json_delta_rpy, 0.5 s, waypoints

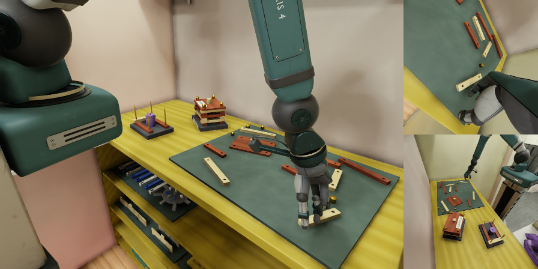R 321 -417 59, -40 -22 -89, 90 -26 -34, 23, tips 15 21 124, 16 74 126, 6 44 75. Base. Camera -106 -461 424, 72 55 -42, 60 -80 -1

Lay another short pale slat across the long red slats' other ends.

{"arm": {"position": {"x": 13.2, "y": 20.1, "z": -24.7}, "rotation": {"roll": -0.1, "pitch": 0.2, "yaw": 0.8}, "thumb": {"thumb_x": 0.2, "thumb_y": -0.2, "thumb_z": 0.0}, "index": {"index_x": 0.0, "index_y": 0.1, "index_z": 0.0}, "middle": {"middle_x": -0.8, "middle_y": -0.1, "middle_z": 0.1}}, "base": {"forward": -0.2, "left": 0.0, "turn_left": 0.0}}
